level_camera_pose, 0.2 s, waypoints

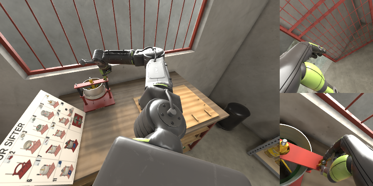R -251 422 634, 0 100 0, -22 0 98, 5, tips 15 32 123, 16 61 124, 6 44 70, -10 40 62, -21 40 56. L -436 224 -313, -1 100 0, 99 1 -11, 96, tips 15 12 123, 21 -106 124, 4 -106 125, -13 -107 122, -28 -104 102. Base. Head -73 42. Camera 640, 0 67 74, 100 0 0
R437605409500600500478500598005t500500500i500500500m500500500r500500500l500500500 L391556172499600500599501489096t500500500i500500500m500500500r500500500l500500500 B500500500 E500500

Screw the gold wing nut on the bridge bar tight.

R437604409500600500455500589015t501493501i499508501m500500502r500501503l500500502 L391556172499600501599501489096
